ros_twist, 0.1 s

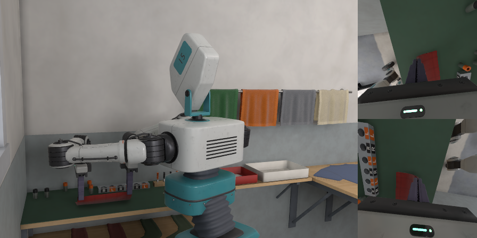R 433 86 60, 8 -2 -100, -94 34 -8, 2. L 507 296 59, 7 -2 -100, 94 -34 8, 2. Base. Camera -870 913 609, 75 -65 -13, -65 -76 2

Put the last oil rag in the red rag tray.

right_twist: {linear: {x: 0.017, y: -0.016, z: 0.103}, angular: {x: -0.05, y: -0.02, z: 0.05}}
right_gripper: {position: 0.000}
left_twist: {linear: {x: 0.018, y: -0.017, z: 0.102}, angular: {x: -0.01, y: -0.03, z: 0.04}}
left_gripper: {position: 0.000}
cmd_vel: {linear: {x: 0.000, y: 0.000}, angular: {z: 0.00}}
